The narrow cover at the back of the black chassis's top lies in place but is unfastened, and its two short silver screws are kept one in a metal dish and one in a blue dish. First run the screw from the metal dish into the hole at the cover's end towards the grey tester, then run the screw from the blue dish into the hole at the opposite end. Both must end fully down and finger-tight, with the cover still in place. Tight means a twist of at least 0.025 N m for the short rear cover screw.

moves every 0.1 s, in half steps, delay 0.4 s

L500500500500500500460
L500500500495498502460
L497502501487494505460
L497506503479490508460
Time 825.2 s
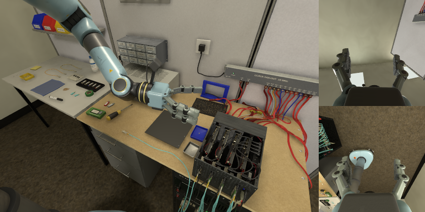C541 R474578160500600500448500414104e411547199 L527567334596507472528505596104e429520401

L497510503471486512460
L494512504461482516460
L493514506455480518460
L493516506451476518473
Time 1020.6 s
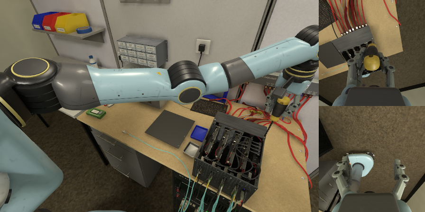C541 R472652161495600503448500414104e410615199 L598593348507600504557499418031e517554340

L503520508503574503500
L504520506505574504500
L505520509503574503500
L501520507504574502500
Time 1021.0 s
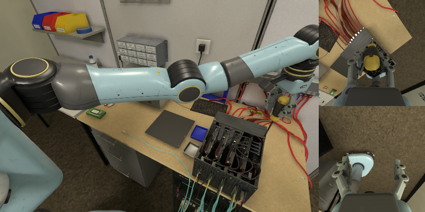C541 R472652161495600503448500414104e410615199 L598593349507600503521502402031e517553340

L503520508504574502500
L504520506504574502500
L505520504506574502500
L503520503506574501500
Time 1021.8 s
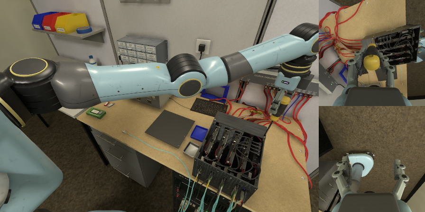C541 R472652161495600503448500414104e410615199 L599593352508600499419506441031e517550342

hold
L502510501501502503500
L503500499
L501496498
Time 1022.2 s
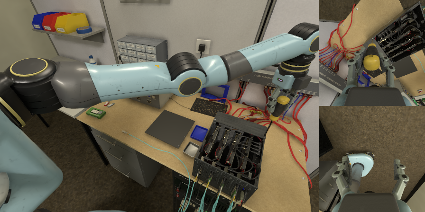C541 R472652161495600503448500414104e410615199 L599593352508600498405507470031e517549342

L498492499500494500500
L498492499497462501500
L497494501495426502500
L497496497495410502500
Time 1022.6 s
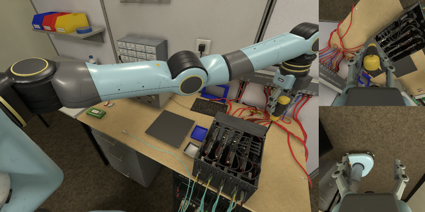C541 R473652161495600503448499414104e410615199 L600592352507600498405506470031e518548342

L498500495497408503500
L499500493497406503500
L497498492497406501500
L498496490498406499500
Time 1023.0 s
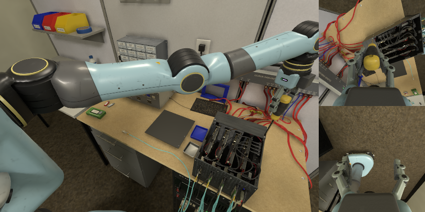C541 R473652161495600503448499414104e410615199 L599591352507600499416505445031e518546341

L497498492496406498500
L497500492496406498500
L498500495496414498500
L501500494498446499500
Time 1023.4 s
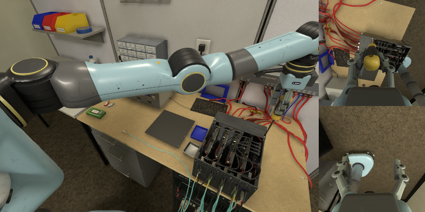C541 R473652161495600503448499414104e410615199 L599591350505600501471503404031e518546340

L502502496500480500500
L500504500500496500500
L499504502
L499512502
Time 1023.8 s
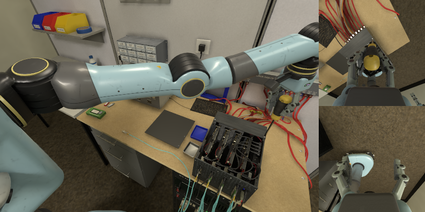C541 R473652161495600503448499414104e410615199 L599592349505600503537501407031e518548339

L499520502500504500500
L498522504500526500500
L501522507501550503500
L502522505503562503500
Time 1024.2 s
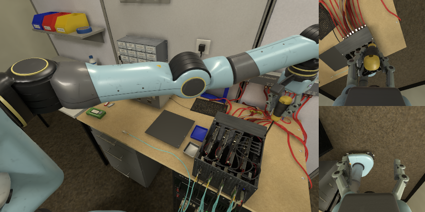C541 R473652161495600503448499414104e410615199 L599592348505600503546501411031e518547338

L500522504503564503500
L502522505503566503500
L501522509501566503500
L501522509501566503500
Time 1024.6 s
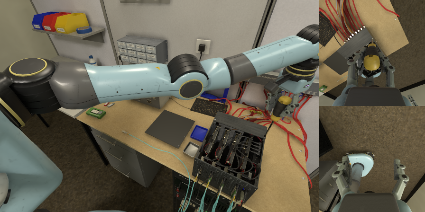C541 R472652161495600503448500414104e410615199 L599593349506600503534501406031e518549339

L499522506504560502500
L498522504504538502500
hold
L501522503501504503500
